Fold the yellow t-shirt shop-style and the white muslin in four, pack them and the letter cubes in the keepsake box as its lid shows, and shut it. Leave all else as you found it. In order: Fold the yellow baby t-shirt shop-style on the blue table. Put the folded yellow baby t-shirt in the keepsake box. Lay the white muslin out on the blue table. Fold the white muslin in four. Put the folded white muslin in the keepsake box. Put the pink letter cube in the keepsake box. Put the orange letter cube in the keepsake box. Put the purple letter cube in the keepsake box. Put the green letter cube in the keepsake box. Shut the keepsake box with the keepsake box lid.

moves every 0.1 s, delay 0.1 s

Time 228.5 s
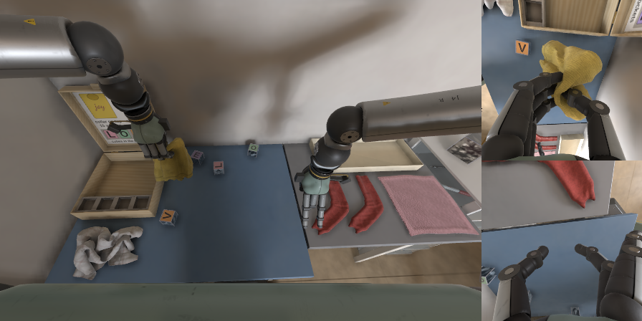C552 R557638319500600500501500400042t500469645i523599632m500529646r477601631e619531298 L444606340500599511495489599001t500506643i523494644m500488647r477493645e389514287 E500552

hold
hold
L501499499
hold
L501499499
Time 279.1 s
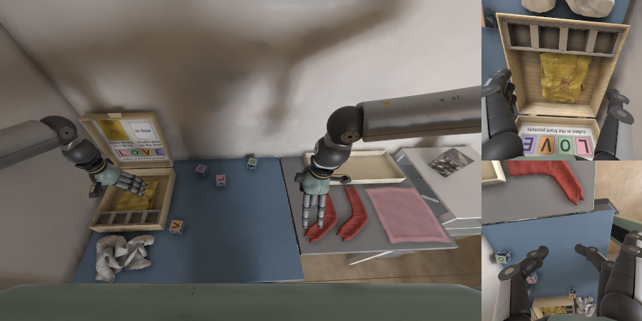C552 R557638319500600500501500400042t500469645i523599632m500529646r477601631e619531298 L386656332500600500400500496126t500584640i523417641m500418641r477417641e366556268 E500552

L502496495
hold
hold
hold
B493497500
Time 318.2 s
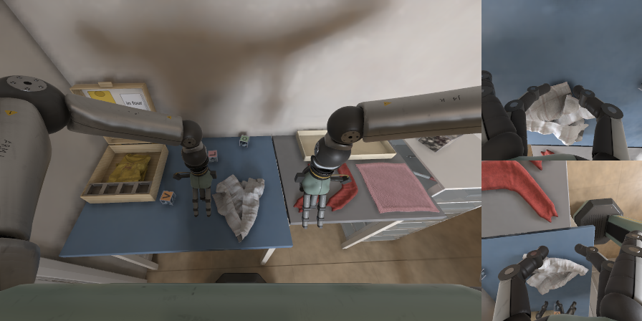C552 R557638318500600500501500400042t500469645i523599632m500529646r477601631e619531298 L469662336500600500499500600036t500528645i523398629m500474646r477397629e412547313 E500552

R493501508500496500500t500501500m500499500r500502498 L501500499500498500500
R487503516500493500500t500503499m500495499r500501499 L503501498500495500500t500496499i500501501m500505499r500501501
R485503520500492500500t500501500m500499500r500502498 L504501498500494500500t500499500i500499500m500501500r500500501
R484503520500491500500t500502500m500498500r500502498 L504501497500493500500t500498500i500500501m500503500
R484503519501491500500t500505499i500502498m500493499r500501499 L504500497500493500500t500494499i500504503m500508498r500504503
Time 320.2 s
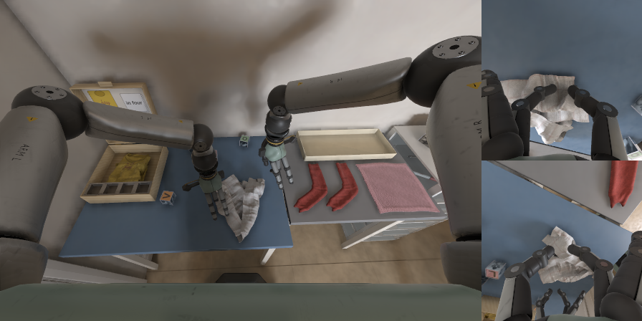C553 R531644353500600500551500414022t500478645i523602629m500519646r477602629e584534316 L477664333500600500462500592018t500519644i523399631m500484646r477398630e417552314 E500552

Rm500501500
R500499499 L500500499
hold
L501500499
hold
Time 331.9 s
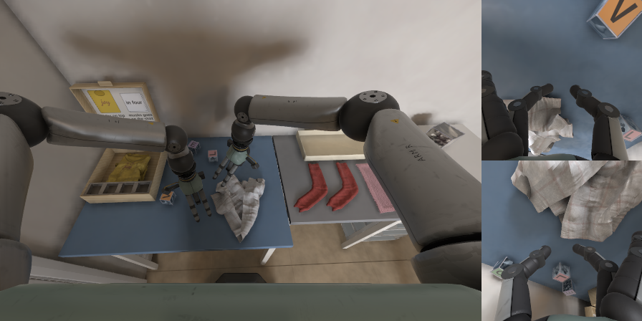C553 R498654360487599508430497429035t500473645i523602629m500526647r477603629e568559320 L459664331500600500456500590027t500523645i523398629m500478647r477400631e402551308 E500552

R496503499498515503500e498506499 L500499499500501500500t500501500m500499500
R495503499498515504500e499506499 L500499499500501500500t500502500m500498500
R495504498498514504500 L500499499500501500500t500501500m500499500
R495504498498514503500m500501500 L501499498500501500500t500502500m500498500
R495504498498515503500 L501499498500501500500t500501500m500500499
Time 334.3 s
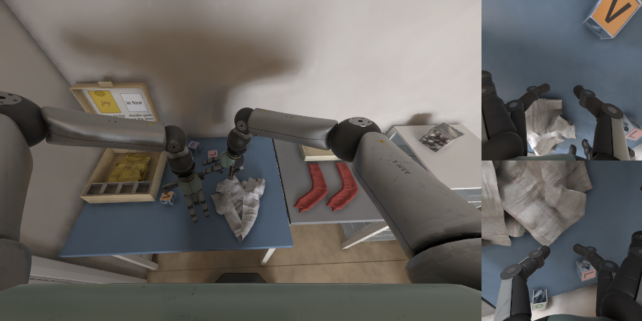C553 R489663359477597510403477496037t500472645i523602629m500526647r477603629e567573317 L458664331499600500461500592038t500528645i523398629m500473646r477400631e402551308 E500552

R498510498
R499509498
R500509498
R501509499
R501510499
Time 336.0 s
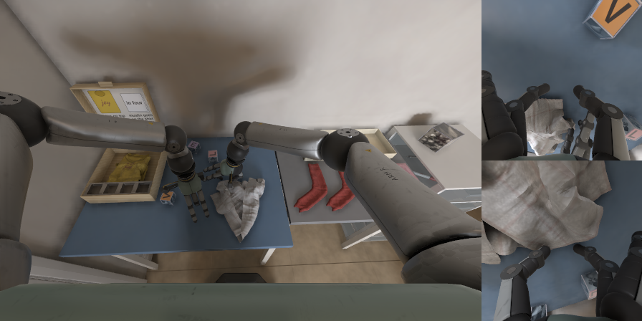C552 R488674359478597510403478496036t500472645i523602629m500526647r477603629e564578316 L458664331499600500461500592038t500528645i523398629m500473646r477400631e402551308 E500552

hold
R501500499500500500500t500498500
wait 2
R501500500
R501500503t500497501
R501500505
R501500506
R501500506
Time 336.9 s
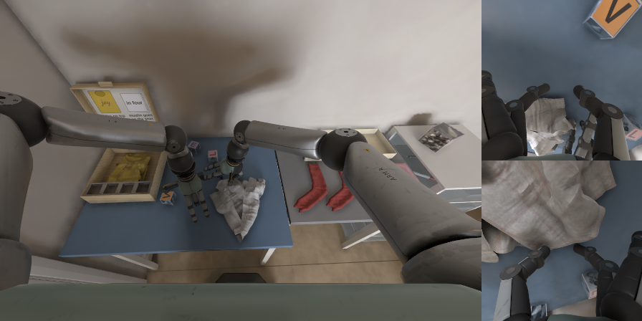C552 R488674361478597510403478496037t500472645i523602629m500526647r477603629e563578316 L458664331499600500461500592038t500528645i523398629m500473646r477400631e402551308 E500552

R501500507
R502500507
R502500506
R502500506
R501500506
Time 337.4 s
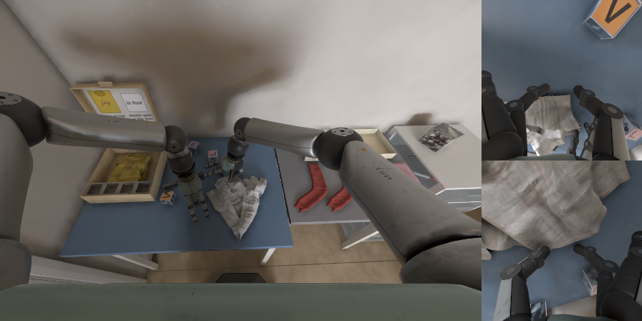C552 R489674365478597510403478496037t500472645i523602629m500526647r477603629e560577316 L458664331499600500461500592038t500528645i523398629m500473646r477400631e402551308 E500552

R501499506
R501500507
R502500507t500498501
R502499506
R501500504
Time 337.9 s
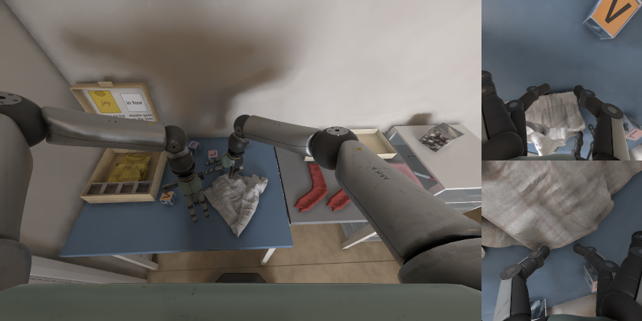C552 R489674368478597510403478496038t500471645i523602629m500526647r477603629e558577316 L458664331499600500461500592038t500528645i523398629m500473646r477400631e402551308 E500552

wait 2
R501500499
Rt500499501
R501497499
R501492499
R502489499500500499500
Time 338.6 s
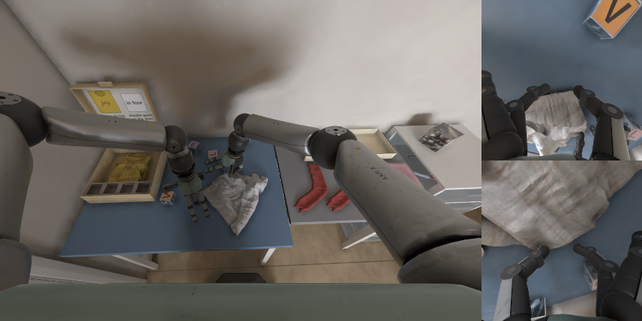C553 R489673369478597510403478496039t500470646i523602629m500526647r477603629e558576316 L458664331499600500461500592038t500528645i523398629m500473646r477400631e402551308 E500552

R501489499500500497500t500501499 L501499499
R501492497499501495500
R503493496498501494500
R506493494498500492500
R508494492498501491500
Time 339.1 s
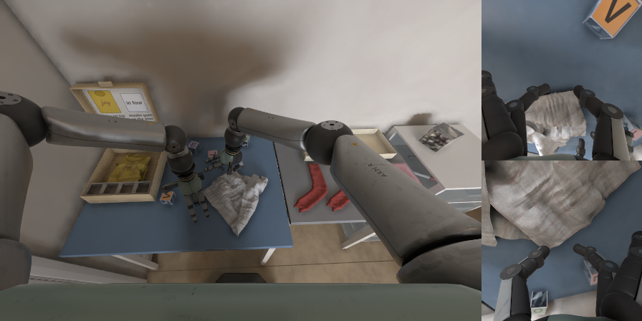C553 R491669367489599508401489498038t500471645i523602629m500526647r477603629e552572317 L458664331499600500461500592038t500528645i523398629m500473646r477400631e402551308 E500552

R510495491498501492500
R512496490498501492500
R510497491499500493500
hold
hold
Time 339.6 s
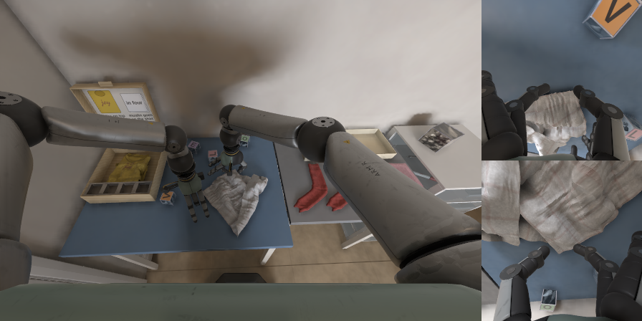C553 R495667364500600506400500498038t500471645i523602629m500526647r477603629e548570317 L459664331499600500461500592038t500528645i523398629m500473646r477400631e402551308 E500552

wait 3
L501499499
R502500498
hold
R501499498
hold
R502498499 L502499499
R507496500 L505500501501496500500
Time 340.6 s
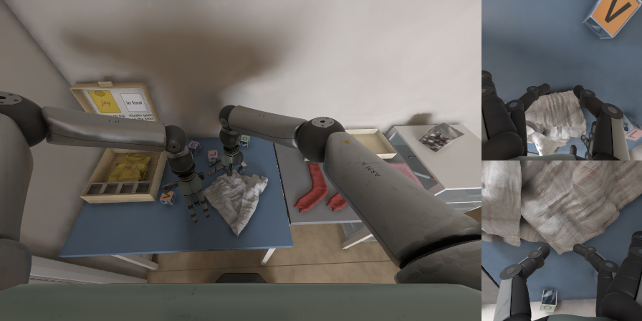C553 R495668364500600506400500498038t500471645i523602629m500526647r477603629e548570316 L459664331499600500461500592038t500528645i523398629m500473646r477400631e402551308 E500552

R511494501500501500500 L508501503501491500500
R513494501 L510502503500490500500
R513494501 L510503504500489500500
R512495502 L510503504501490500500
R511496502 L510503503501491500500
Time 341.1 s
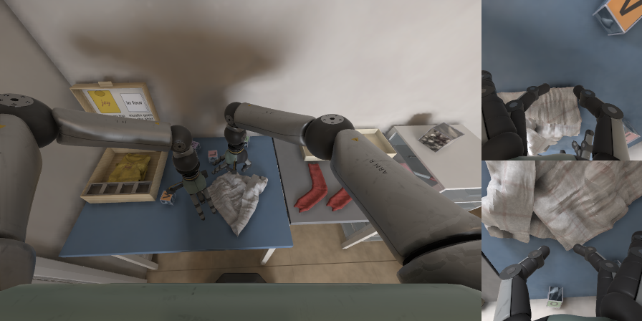C553 R500665365500600506400500499038t500471645i523602629m500526647r477603629e554569318 L463666333500600500446500584038t500528645i523398629m500473646r477400631e406554310 E500552

R512496502 L511504503500492500500
R512497502 L512504503500495500500
R512498502 L512505503500496500500
R510498501 L511506502500497500500
R506498500 L507508502500498500500
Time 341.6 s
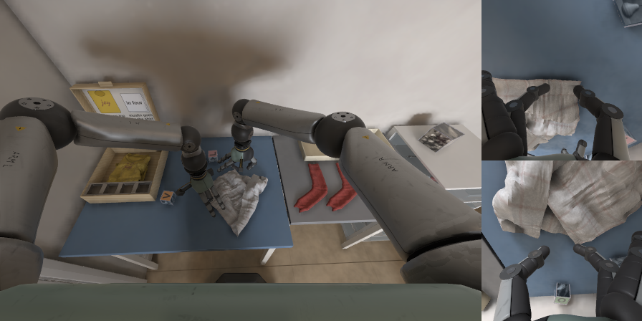C553 R506664367500600506400500499038t500471645i523602629m500526647r477603629e559568318 L469669336500600500436500577038t500528645i523398629m500473646r477400631e411558312 E500552

R504499499 L503509501501498500500
R503499499 L501511500
L500511499
L500507499
hold
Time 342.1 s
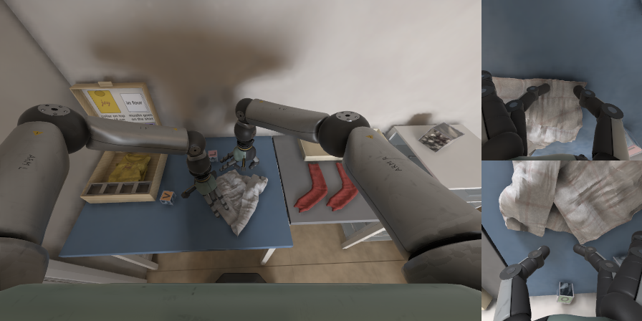C553 R507664368500600506400500499038t500471645i523602629m500526647r477603629e560568318 L470674336500600501435499576038t500528645i523398629m500473646r477400631e413561312 E500552

hold
R501499498
hold
L501501499
L501503499
L500504499
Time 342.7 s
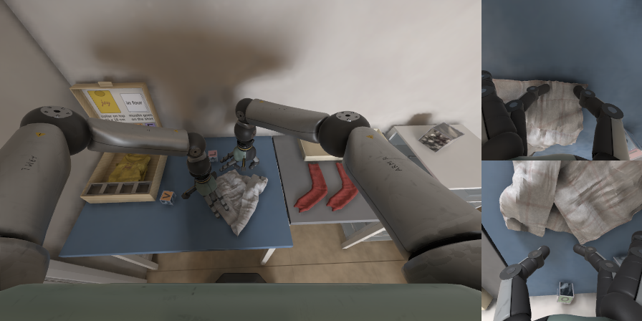C553 R507664367500600506400500499038t500471645i523602629m500526647r477603629e560568318 L470676336500600501435499576038t500528645i523398629m500473646r477400631e413562312 E500552

L500504499
L501503499
hold
L500501499
hold
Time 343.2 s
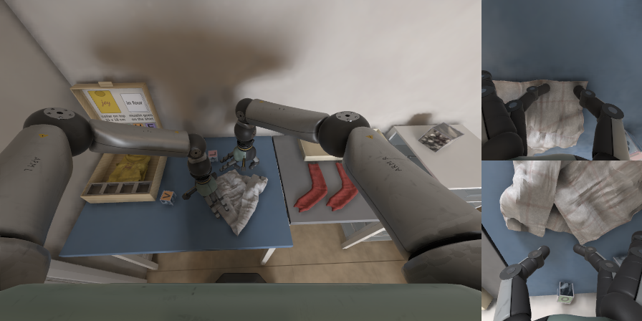C552 R507664368500600506400500499038t500471645i523602629m500526647r477603629e560568319 L470676337500600501435499576038t500529645i523398629m500473646r477400631e414562313 E500552

hold
Lm500500501
hold
Lt500501500
Lm500499501
hold
L500501499500500500500t500499500m500501501r500498498
Lt500498500m500503500
Lt500493499i500504503m500510498r500500499
Lt500488497i500506505m500517495r500503502
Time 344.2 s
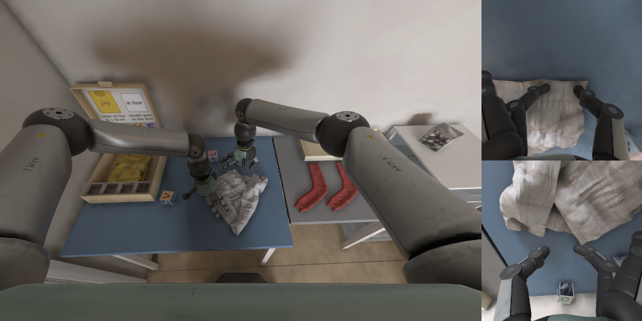C553 R507664368500600506400500499038t500471645i523602629m500526647r477603629e560568318 L470676337500600500435500576034t500527645i523398630m500476646r477401632e413562312 E500552

L500500499t500487497i500506505m500517495r500506504
Lt500489497i500506505m500513496r500505504
L501500499t500494499i500506505m500505499r500503502
Lt500497501i500507505m500500502r500501501
L500500499t500500502i500507504m500496503
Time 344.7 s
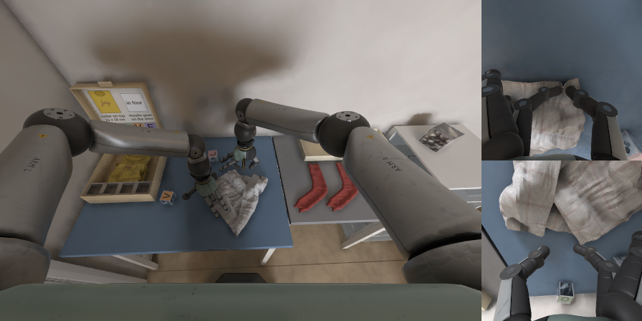C553 R507664367500600506400500499038t500471645i523602629m500526647r477603629e560568318 L470677336500600501435500576005t500515642i523407637m500493642r477410639e414563312 E500552

L500501499t500501502i500503502m500496503
Lt500509503i500489491m500488503r500488491
L500499499t500513503m500488503
Lt500515503i500488491m500488502
Lt500513502m500491501r500495495
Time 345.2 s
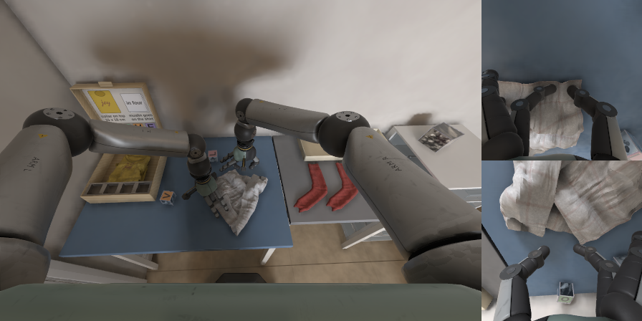C553 R507664368500600506400500499038t500471645i523602629m500526647r477603629e560568318 L470676337500600501435500576024t500522645i523399630m500480646r477399631e413562312 E500552

Lm500493501
L500501499t500508501m500494501
hold
Lt500505501
Lt500504501
Lt500503501
Lt500502501
Lm500497501
Lt500501501
L500502499
Lt500501501
L500501499t500501501
Lt500500501m500498502
hold
Lt500500501m500499502
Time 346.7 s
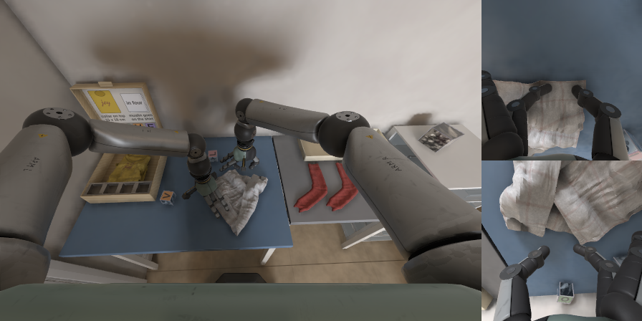C552 R507664368500600506400500499038t500471645i523602629m500526647r477603629e560568319 L470676337500600501435500576031t500525646i523397629m500477647r477398629e413562312 E500552

Lm500499501
Lt500499500
Lt500498499m500501500
Lt500495499m500505499
L500501499t500491497i500502502m500512496r500501501
Lt500488496i500506505m500517494r500504503
Lt500488496i500507506m500516494r500506505
L501500499t500503501i500498498m500494502r500499500
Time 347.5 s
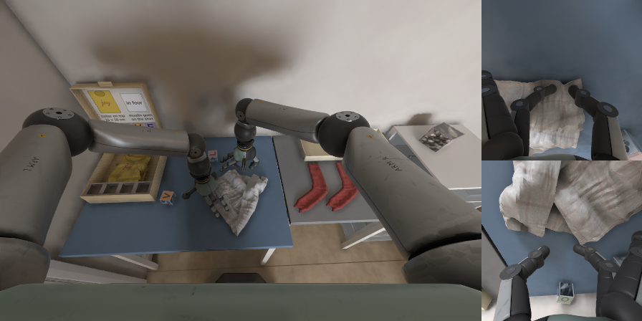C553 R507664367500600506400500499038t500471645i523602629m500526647r477603629e560568318 L470676337500600500435500576005t500515642i523402633m500492642r477401631e413563312 E500552

L501499499i500496496r500498499
Lr500496497
L500499499t500505502
Lt500504501m500497501r500499499
Lt500503501m500498501
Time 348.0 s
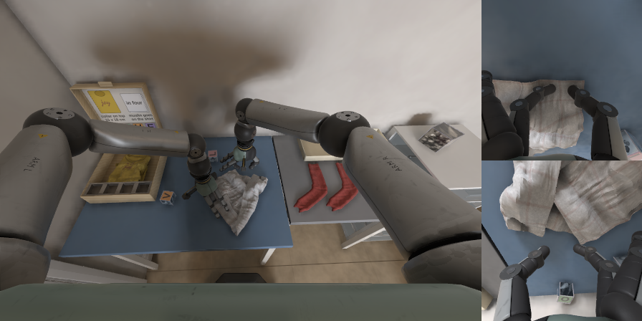C553 R507664368500600506400500499038t500471645i523602629m500526647r477603629e560568318 L470676337500600501435500576020t500520644i523398629m500482646r477398629e413562312 E500552

Lt500503501
Lt500504501m500497501
L500497499t500506501m500495501
L500494499m500496501
L501492499m500496500
L501492499t500501500m500499500
L501493498t500502500m500497500
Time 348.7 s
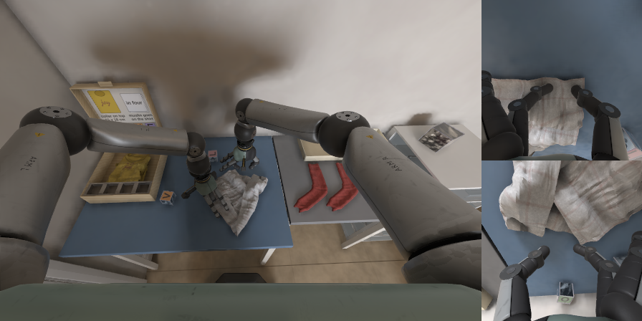C553 R507664367500600506400500499038t500471645i523602629m500526647r477603629e560568318 L470673337500600501435500576030t500525645i523398629m500477647r477397629e413561312 E500552

L501494498t500500499m500499500
L501495499t500503500m500496500
L501496498499500500500t500500499m500499500
L503496497t500503500m500497500
L505497495t500501500m500500499
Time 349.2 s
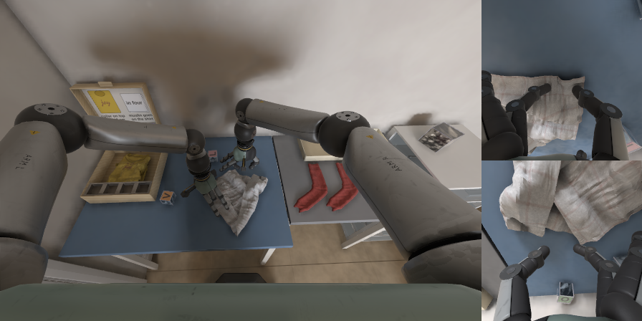C553 R507664367500600506400500499038t500471645i523602629m500526647r477603629e560568318 L470671336500600500435500576034t500526645i523398629m500475647r477397629e413560312 E500552

L504499495t500504500m500496500
L503500497t500501500m500499500
L502502498t500504500m500496500
L501504499t500501500m500499500
L500506499t500504500m500496500
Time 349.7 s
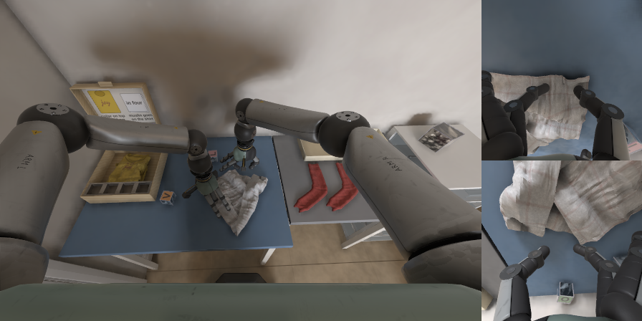C553 R507664367500600506400500499038t500471645i523602629m500526647r477603629e560568318 L472672335500600500435500576040t500529645i523398629m500472647r477397629e413561312 E500552

L500508498t500507500m500494500
L501506498t500510500m500490500
Lt500509500
hold
L500499499
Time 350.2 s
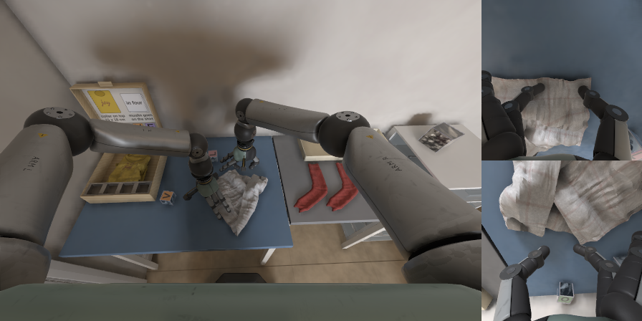C553 R507664367500600506400500499038t500471645i523602629m500526647r477603629e560568318 L472675335500600500435500576058t500538645i523398629m500463647r477397629e414562312 E500552

hold
hold
L501500499
L501502499
L500505499
L500506499
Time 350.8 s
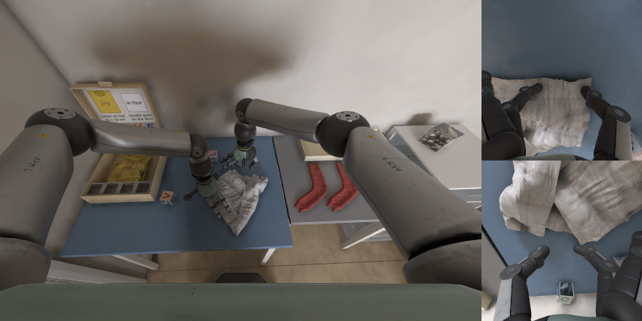C553 R507664367500600506400500499038t500471645i523602629m500526647r477603629e560568318 L471676335500600500435500576062t500540645i523398629m500461647r477397629e414563312 E500552

L501505499
hold
L500503499
hold
hold
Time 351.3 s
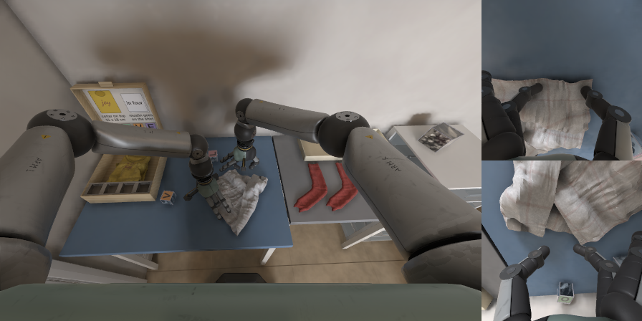C552 R507664368500600506400500499038t500471645i523602629m500526647r477603629e560568319 L471676335500600500435500576062t500540644i523398629m500461646r477397629e414563313 E500552

hold
L501502499t500501501m500500501
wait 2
Lt500500501
Lt500498500m500503500
L500502498t500493499i500502502m500510499r500503503
Lt500489498i500504504m500517497r500506505
Lt500486498i500506505m500519497
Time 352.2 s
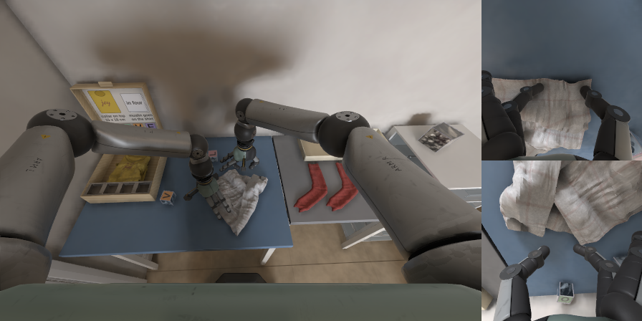C553 R507664368500600506400500499038t500471645i523602629m500526647r477603629e560568318 L471676335500600500435500576050t500537644i523399630m500469645r477400631e414563313 E500552

Lt500488498i500506505m500514497r500506505
L501502498t500491500i500506505m500506500r500506505
Li500506505m500501501r500507505
L501502497t500498501i500507505m500498502r500505504
Lt500499501i500504502r500501500
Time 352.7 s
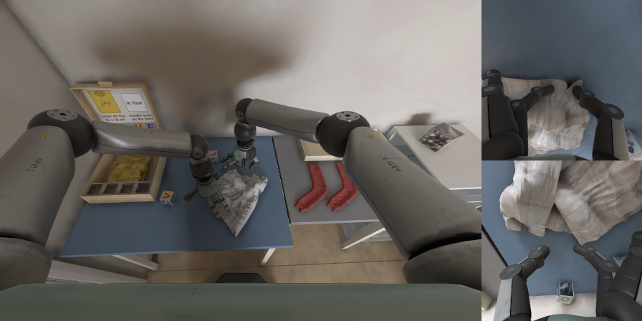C552 R507664368500600506400500499038t500471645i523602629m500526647r477603629e560568318 L471676336500600501435500576028t500526643i523408638m500480644r477409639e414563313 E500552

Lt500499501i500499499r500499499
Lt500500501i500495497m500497501r500498498
Lt500504501i500492494m500493501r500493495
Lt500508501i500491493m500489501r500490492
Lt500508501i500492493m500489501r500491492
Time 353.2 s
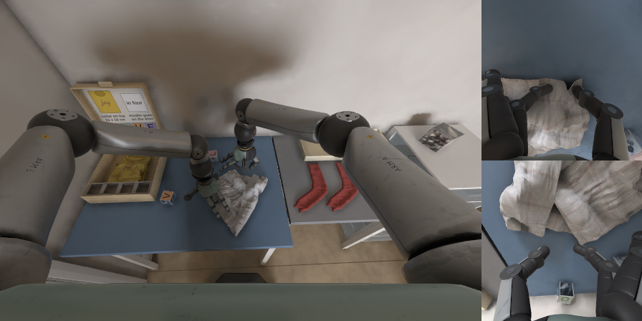C552 R507664368500600506400500499038t500471645i523602629m500526647r477603629e560568319 L472676335500600500435500576036t500528644i523401632m500474645r477402633e414563313 E500552

Lt500509501m500490501r500494495
Lt500509501m500491501
Lt500508501i500497497m500492501
Lt500504501i500497497m500495501
L500502498t500499501m500502501
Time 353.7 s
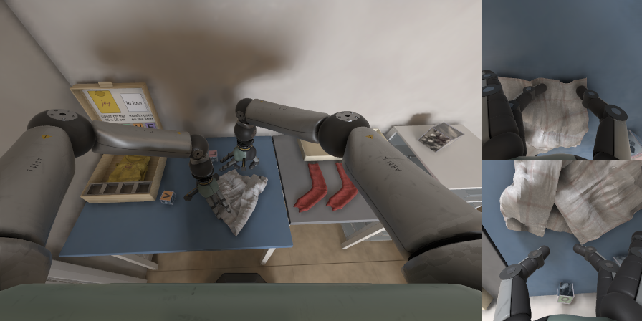C552 R507664368500600506400500499038t500471645i523602629m500526647r477603629e560568319 L472676335500600500435500576049t500534644i523400632m500467646r477397629e414563313 E500552

Lt500494499i500499499m500510499r500502502
Lt500489498i500503502m500517497r500506505
Lt500487498i500506504m500518496r500508506
Lt500488498i500506505m500513497r500507506
L500502497t500503502i500492493m500493503r500495496
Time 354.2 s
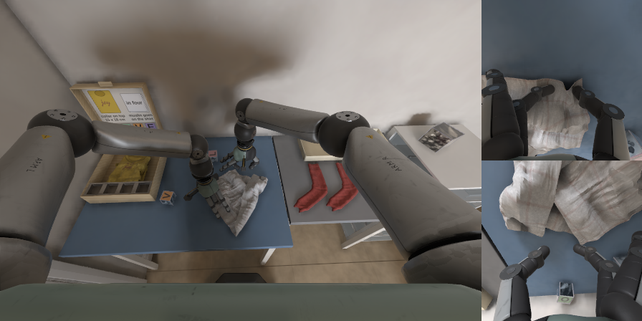C553 R507664367500600506400500499038t500471645i523602629m500526647r477603629e560568318 L472676335500600500435500576020t500523643i523409638m500485643r477404635e414564312 E500552

Lt500504502i500492493m500490504
L500502498t500507503i500494495m500489504
L500503498t500507503i500495495m500493502
L500503498t500505502m500495502
Lt500503502
